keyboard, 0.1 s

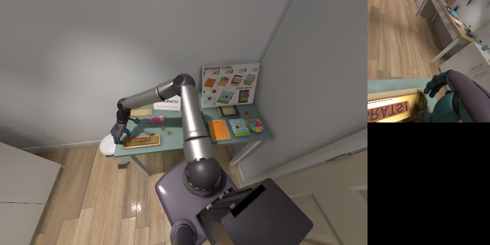R -367 731 364, -1 100 2, -54 1 -84, 34, tips 16 22 124, 24 71 125, 6 71 125, -10 40 66, -22 39 60. Base. Head -32 56. Camera 790, 0 83 56, 100 0 0

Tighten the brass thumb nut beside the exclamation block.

> q12 x1
